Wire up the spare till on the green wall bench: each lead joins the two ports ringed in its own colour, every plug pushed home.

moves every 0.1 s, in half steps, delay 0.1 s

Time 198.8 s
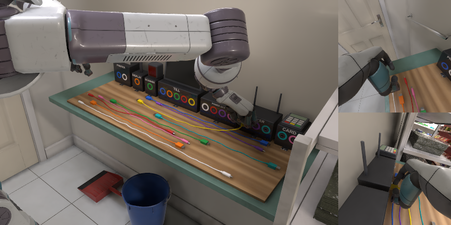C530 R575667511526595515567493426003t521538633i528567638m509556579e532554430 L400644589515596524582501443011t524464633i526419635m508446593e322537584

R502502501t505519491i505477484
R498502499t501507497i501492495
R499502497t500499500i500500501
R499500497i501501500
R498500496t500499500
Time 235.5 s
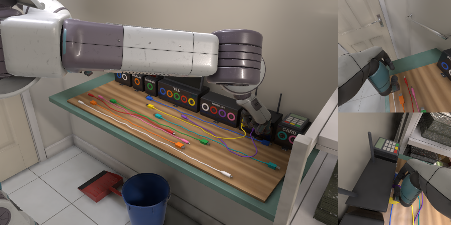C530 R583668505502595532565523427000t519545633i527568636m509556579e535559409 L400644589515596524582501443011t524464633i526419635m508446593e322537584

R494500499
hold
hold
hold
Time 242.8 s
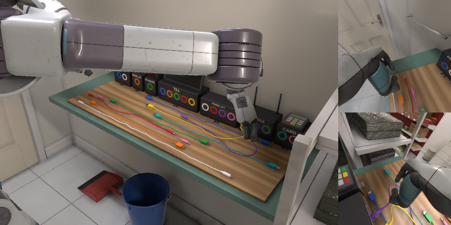C530 R576661483529595506488510401012t524536633i526581635m509554593e535560412 L400644589515596524582501443011t524464633i526419635m508446593e322537584

R511506474494536499500
R511508474494538499500
R512510472493538500500
R512508472493536500500
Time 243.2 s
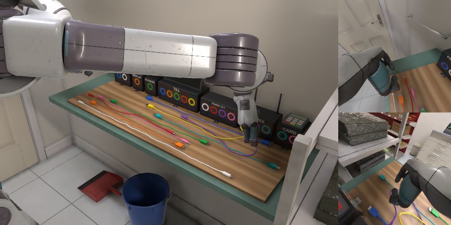C530 R578663477530595494462506408012t524536633i526581635m509554593e534563415 L400644589515596524582501443011t524464633i526419635m508446593e322537584

R513506475496536500500
R512508472493536500500
R512508472493536500500
R513506475495534501500
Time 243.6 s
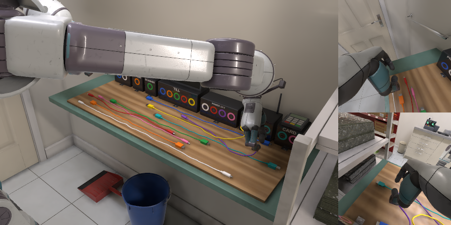C530 R580664471526595482440501420012t524536633i526581635m509554593e532567418 L400644589515596524582501443011t524464633i526419635m508446593e322537584

R508504484497522501500
hold
R500500500
R500498500500500500500
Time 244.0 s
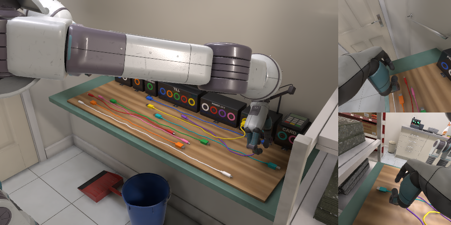C530 R581665468523595477430500429012t524536633i526581635m509554593e532569419 L400645589515596524582501443011t524464633i526419635m508446593e322537584

R503504499
R516522489
R527544479500502500500
R534556471
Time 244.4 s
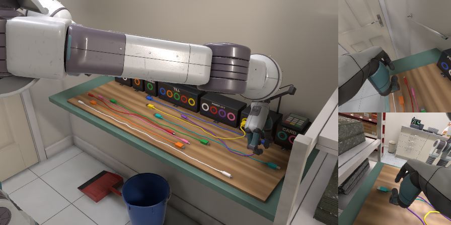C530 R583668467523595477430499429012t524536633i526581635m509554593e531571421 L400644589515596524582501443011t524464633i526419635m508446593e322537584

R532556475
R522544483
R511536490
R504520498
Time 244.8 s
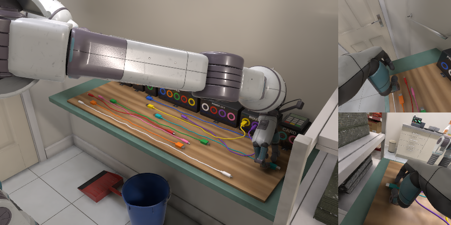C530 R589679462522595477429499430012t524536633i526581635m509554593e528578425 L400644589515596524582501443011t524464633i526419635m508446593e322537584

hold
Ri500499500
Rt500503499i501496498m500500498
Rt500508498i501491497m500499496
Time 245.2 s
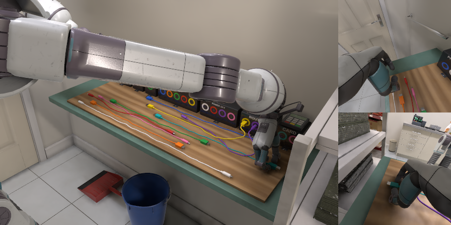C530 R589679462523595477429500430011t525536632i526581635m509554593e528578425 L399645589515596523582501443011t524464633i526419635m508446593e322537584

R502506497t501515494i503485493
Rt501520492i503483492m500500496
Ri503486493m500500496
Rt502517493i503485493m500500496
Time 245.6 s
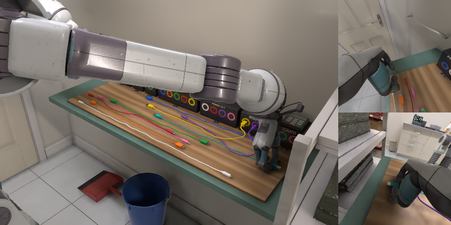C530 R589679462523595477429500430002t525541631i527574633m509554588e528578425 L400645589515596523582501443011t524464633i526419635m508446593e322537584

Rt502518493i503483492m500500496
R499504497t502518492i503482491m500500496
Rt502519491m500500496
hold
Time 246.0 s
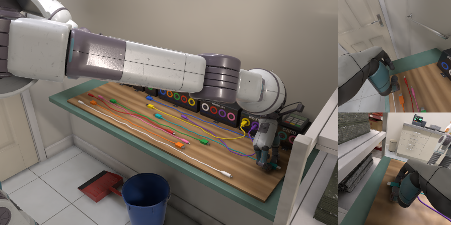C530 R589679462523595477429500430001t525542632i527574634m509554583e528578425 L400645589515596523582501443011t524464633i526419635m508446593e322537584

Rm500501497
hold
R499504497
R499496497500492500500m500501499
R499486497500482500500
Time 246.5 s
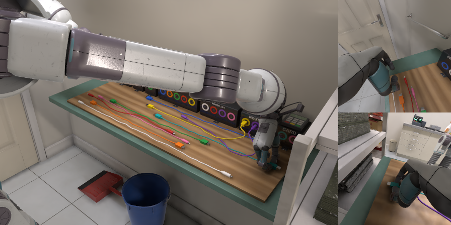C530 R589679462523595477429500429002t525542632i527574634m509555579e529578424 L400645589515596523582501443011t524464633i526419635m508446593e322537584

R499478497500472500500
R497476501502466501500
R497478501502462501500
R499482502500462500500e515464464
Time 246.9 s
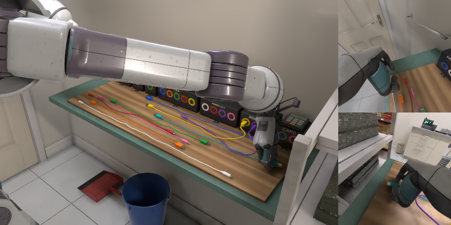C530 R589675462527595483445500416002t524542632i527574635m509555579e532571416 L400644589515596524582501443011t524464633i526419635m508446593e322537584

R501482503500462500500e513464468
R502484504500462500500
R503482507502462501500
R502484508502462501500i504481489
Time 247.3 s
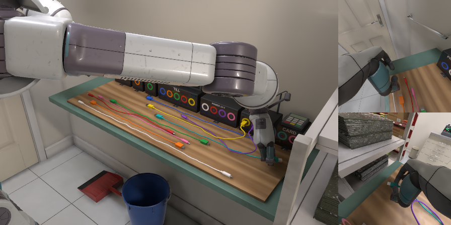C530 R590671463531595491470501405002t524543632i527574635m509555579e534565410 L400644589516596524582501443011t524464633i526419635m508446593e322537584

R501488510502462501500
R503488511501462498500
R505488515501462498500
R506492513500462500500t503517492i504483490
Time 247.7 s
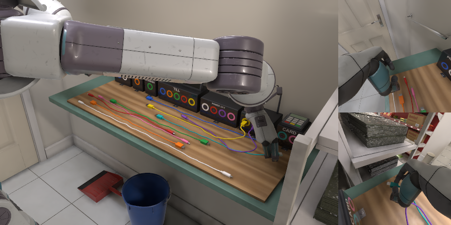C530 R590668466533594500497502400002t524542632i527574635m509555579e535561404 L400644589515596524582501443011t524464633i526419635m508446593e322537584

R505494515502462501500t503518491i504482489
R505496515502462501500t502514493i502485491m500501499
R505496515502462501500t501510495i497489493
R507498516502462501500t502509496i501490494
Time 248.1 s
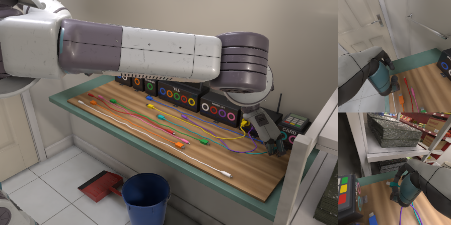C530 R591667469531595510524502403002t525542632i527573635m509556578e536558399 L400644589515596524582501443011t524464633i526419635m508446593e322537584

R508498517502462501500t501508497i501492496
R507498516502462501500i502491495
R506498518502462501500t501511495i502489494e501484475
R507500516503462499500t502513494i503487493m500499501e501484475
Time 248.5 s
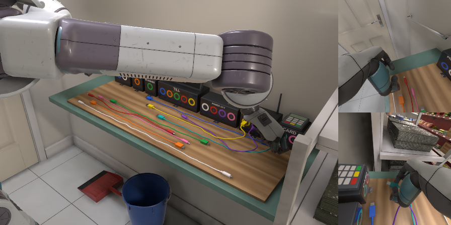C530 R593666473526595518549503413003t525542633i527573635m509556578e536555394 L400644589515596523582501443011t524464633i526419635m508446593e322537584

R507500516503462499500t502516493i503486492
R508500514502464501500t502518491i503484490
R504498509502476501500t503519490i503482488
hold
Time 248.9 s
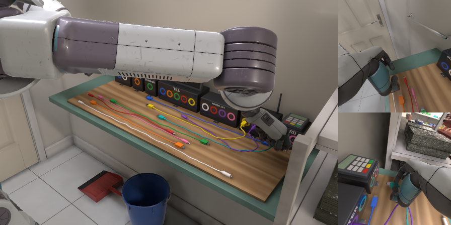C530 R594666477520595525570504428002t525542633i527573635m509555579e536553390 L400644589515596524582501443011t524464633i526419635m508446593e322537584

R500500500t503518491i504483490
R501500503500500500500t502514493i503487492m500501499
Rt501510496i502490495m500501498
R500500500t501508497i502492496
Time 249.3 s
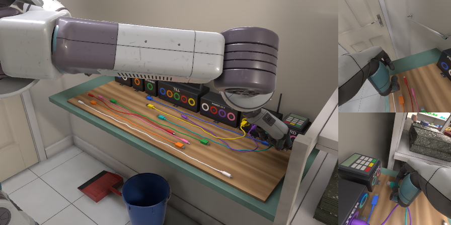C530 R594666477520595526571504430002t525542633i527573635m509556578e536553390 L400644589515596524582501443011t524464633i526419635m508446593e322537584

hold
Rm500500501
hold
hold
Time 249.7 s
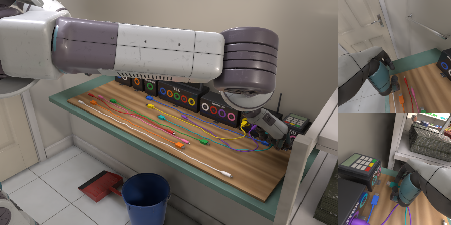C530 R594666477520595526571504430003t525542633i528573635m509556578e536553390 L400644589515596524582501443011t524464633i526419635m508446593e322537584

R512504512497498498500
R521506522492496498500
R524506529489496498500
R524504526492498498500
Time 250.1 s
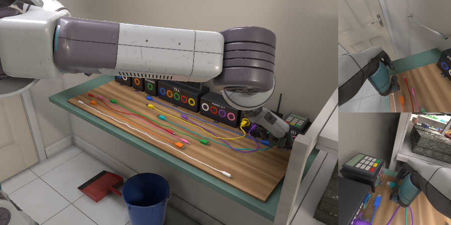C530 R597667480521595522572500431003t525542633i528573635m509556578e536554396 L400644589515596524582501443011t524464633i526419635m508446593e322537584

R520502521495498497500
R515500518498498499500
R512498512
R507500507
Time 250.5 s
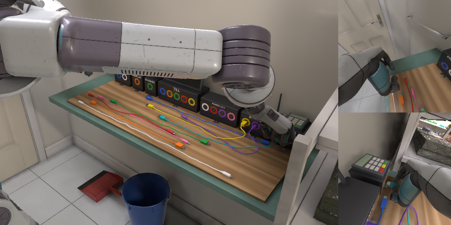C530 R601667484521596520573498432003t525542633i528573635m509556578e536556401 L400644589515596524582501443011t524464633i526419635m508446593e322537584

hold
hold
hold
hold
hold
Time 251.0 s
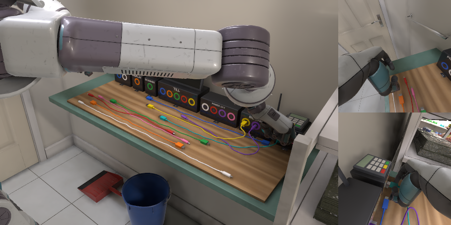C530 R601667484521596520573498432003t525542633i528573635m509556578e536556401 L400644589515596524582501443011t524464633i526419635m508446593e322537584

hold
R501500503
R501498505
R504498509
R508500510
R507500507
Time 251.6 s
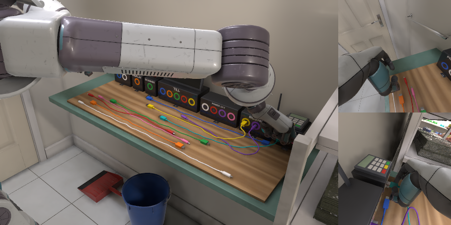C530 R601667486521596520573498432003t525542633i528573635m509556578e536556402 L400644589515596524582501443011t524464633i526419635m508446593e322537584

Rt502509496i501491495
R502500504501500498500t502511495i501489493
Rt503513494i502487492
Rt503515493i503485491
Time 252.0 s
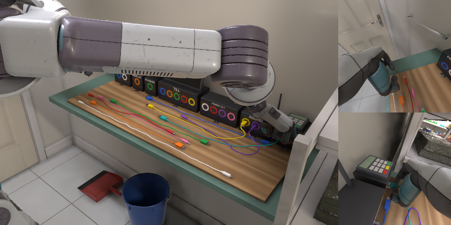C530 R602667486522595520573498432003t525542633i527573635m509556578e536556403 L400644589515596524582501443011t524464633i526419635m508446593e322537584

Rt504520490i504482488m500499501
Rt504523488i505479486
R504502505t504525487i505477485
R508504510
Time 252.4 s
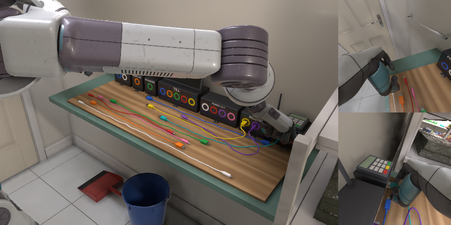C530 R602667486522595520573498432002t524542633i527573635m509556579e536556403 L400644589515596524582501443011t524464633i526419635m508446593e322537584

R514502516
R515502518
R512500519
R509502515
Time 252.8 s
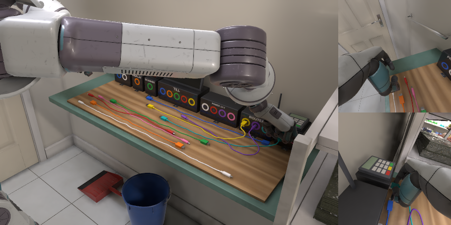C530 R604667488522595520573498432001t522543632i527574635m509556579e536557405 L400644588515596524582501443011t524464633i526419635m508446593e322537584

hold
R501500503
R495500497
hold
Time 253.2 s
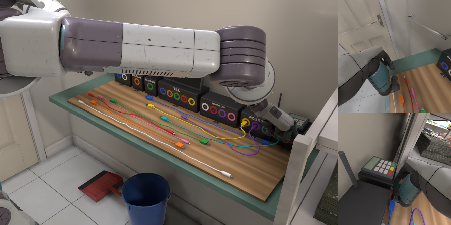C530 R604668489522595521573498432001t523543633i527574635m509556579e536557405 L400644589515596524582501443011t524464633i526419635m508446593e322537584

Rt507523488m500500499
R499500497t506520490i504480487m500501498
Rt505516493i503483490m500501497
Rt504514494i502486492m500501498
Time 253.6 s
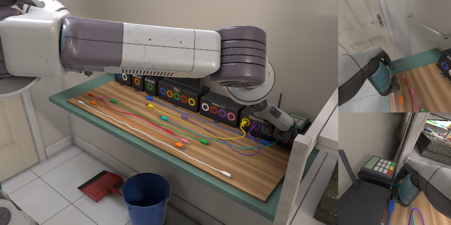C530 R604668488522595520573498432002t525542633i527573635m509556577e536557405 L400645589515596523582501443011t524464633i526419635m508446593e322537584

Rt503509496i502491495m500500499
R502500501t500502499i500498499m500500501
Rt499500500i500501500
R503500499t500499500
R501500498i500501500
R499500497t500499500i500501500
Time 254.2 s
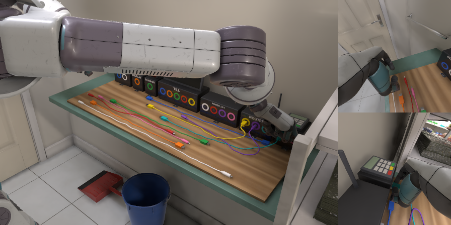C530 R604668488522595520573498432005t524540633i527574635m509557577e536557405 L400645589515596524582501443011t524464633i526419635m508446593e322537584

R496500495t501497500i500504500
R491502488t500495500i500505500
R484502481i500503500
R480502479t500499500i500502500m500498505e501490479
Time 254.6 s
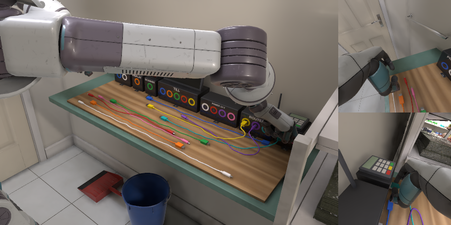C530 R603668487522595520573498432010t525537633i527578635m509557577e536557403 L400645589515596523582501443011t524464633i526419635m508446593e322537584

R482500480m500497509
R491500488t500501500m500500509
R496502495m500500508
Rm500500507
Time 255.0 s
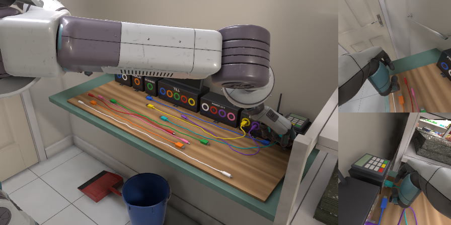C530 R600668483522595521573498432010t524537633i527579635m509555586e536556400 L400644589515596524582501443011t524464633i526419635m508446593e322537584

hold
Ri499500500m500500503
Rm500500502
R499500502t500504500i500496500
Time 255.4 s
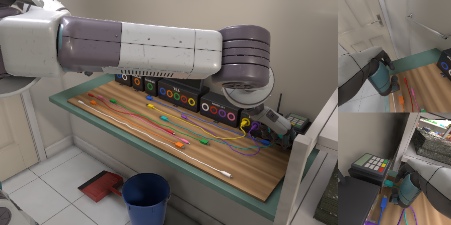C530 R600668483522595520573498432010t524537633i526579635m509554592e536555400 L400645589515596524582501443011t524464633i526419635m508446593e322537584

R500498504t500505500i501495500
hold
Rt500503500i501495500
Ri500495500
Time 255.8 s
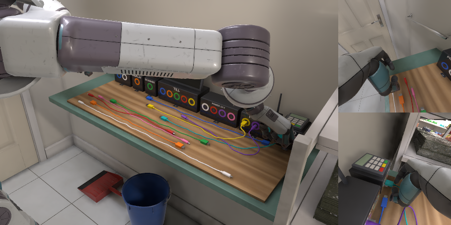C530 R600668484522595520573498432003t524541633i527575635m509554593e536555400 L400645589515596524582501443011t524464633i526419635m508446593e322537584

Rt500502500i500495500
Rt499503500i500495500
Rt500504500i501495500
Rt500504500i501495500
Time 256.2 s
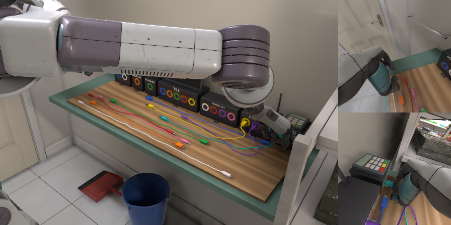C530 R600668484522595520573498432000t524544633i527569636m509554593e536555400 L400644589515596524582501443011t524464633i526419635m508446593e322537584

R502498501t500505500i500499500
R504498505t501505497i501494497m500500499
R509498512t502514492i503486491m500500496
R513500517t504521487i505479486
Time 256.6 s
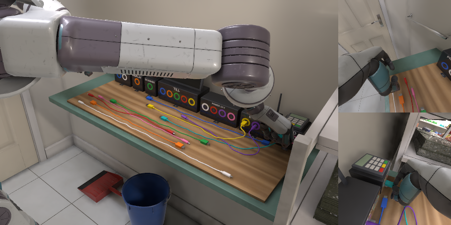C530 R600668484522595520573498432000t524546634i527568636m509554593e536556401 L400644589515596524582501443011t524464633i526419635m508446593e322537584

R516498524i505479486m500500496
R516498524m500500496
R518498525m500500496
R518498525m500500496
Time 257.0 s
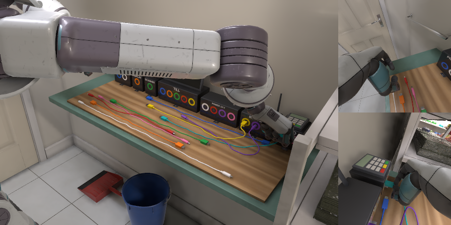C530 R601668484522596520572498431000t524548633i528566635m509554587e536556403 L399644588516596524582501443011t524464633i526419635m508446593e322537584

Rm500500496
R510498518
R504498509m500500496
R500498507
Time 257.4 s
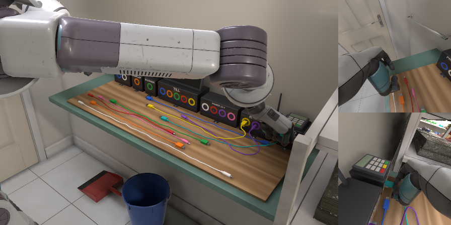C530 R601668485522595520573498431000t524548633i528566635m509554583e536556402 L400644588516596524582501443011t524464633i526419635m508446593e322537584

hold
Rt504520488m500501498
hold
hold
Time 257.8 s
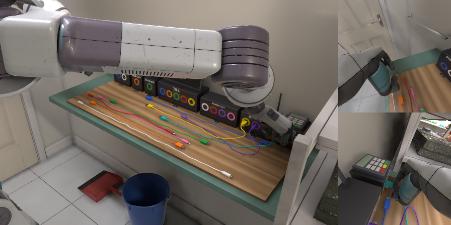C530 R601668485522595520573498431000t524548633i528566635m509555580e536556402 L400644589515596524582501443011t524464633i526419635m508446593e322537584

hold
hold
hold
hold
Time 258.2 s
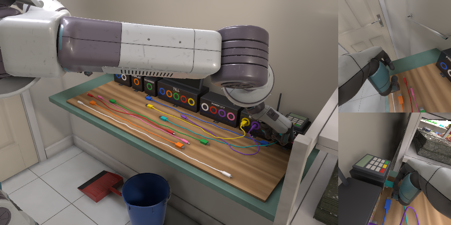C530 R601668485522595520573498431000t524548633i528566635m509555579e536556402 L400644589515596524582501443011t524464633i526419635m508446593e322537584

hold
hold
hold
hold
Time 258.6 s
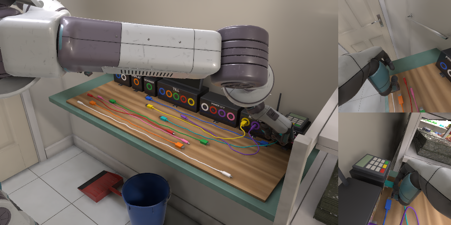C530 R601668485522595520573498431000t524548633i528566635m509555579e536556402 L400644589515596524582501443011t524464633i526419635m508446593e322537584

hold
hold
hold
hold
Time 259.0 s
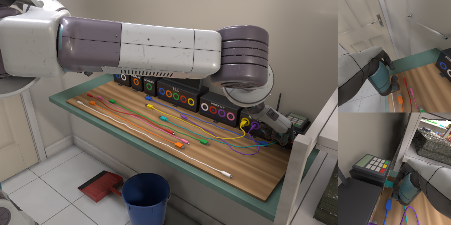C530 R601668485522595520573498431000t524548633i528566635m509555579e536556402 L400644589515596524582501443011t524464633i526419635m508446593e322537584

hold
hold
hold
hold
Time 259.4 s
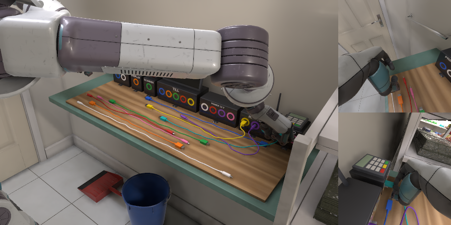C530 R601668485522595520573498431000t524548633i528566635m509555579e536556402 L400644589515596524582501443011t524464633i526419635m508446593e322537584

R506498506
hold
hold
hold
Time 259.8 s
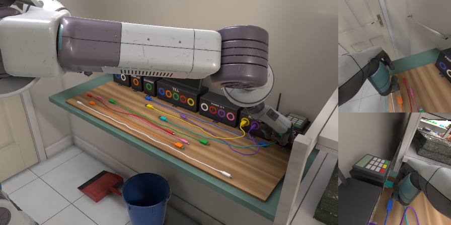C530 R600668485522595520573498432000t524548633i528566635m509555579e536556402 L400644589515596524582501443011t524464633i526419635m508446593e322537584

hold
hold
hold
hold
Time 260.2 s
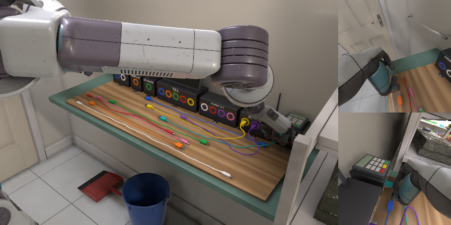C530 R600668485522595520573498432000t524548633i528566635m509555579e536556402 L400644589515596524582501443011t524464633i526419635m508446593e322537584

hold
hold
hold
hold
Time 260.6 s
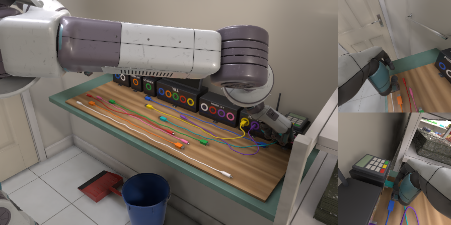C530 R600668485522595520573498432000t524548633i528566635m509555579e536556402 L400644589515596524582501443011t524464633i526419635m508446593e322537584

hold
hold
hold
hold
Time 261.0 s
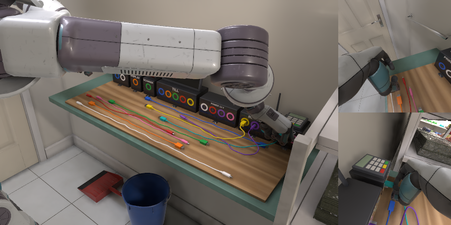C530 R600668485522595520573498432000t524548633i528566635m509555579e536556402 L400644589515596524582501443011t524464633i526419635m508446593e322537584

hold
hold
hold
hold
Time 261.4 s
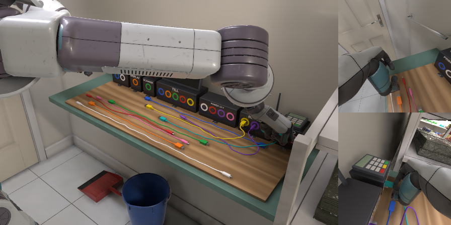C530 R600668485522595520573498432000t524548633i528566635m509555579e536556402 L400644589515596524582501443011t524464633i526419635m508446593e322537584

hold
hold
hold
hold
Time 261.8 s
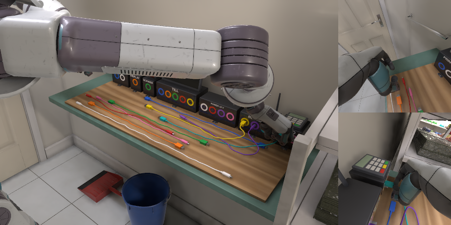C530 R600668485522595520573498432000t524548633i528566635m509555579e536556402 L400644589515596524582501443011t524464633i526419635m508446593e322537584

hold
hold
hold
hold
